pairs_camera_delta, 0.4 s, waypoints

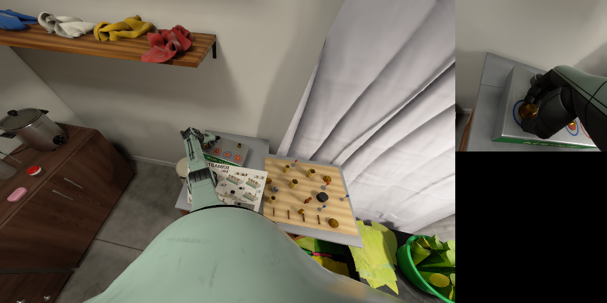R -141 -36 1086, -2 59 81, 66 -60 46, 30, tips 17 31 148, 31 80 149, 8 80 149, -13 51 67. Base. Camera 1727, 2 -60 -80

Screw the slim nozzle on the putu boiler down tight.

position x=+0 y=-3 z=+2 rotation rx=+0.0 ry=-0.4 rz=-0.7 grip=-12 thumb thumb_x=-1 thumb_y=+0 thumb_z=+0 index index_x=+0 index_y=+0 index_z=+0 ring ring_x=+0 ring_y=+0 ring_z=+0 | base forward=+0 left=+0 turn_left=+0.0
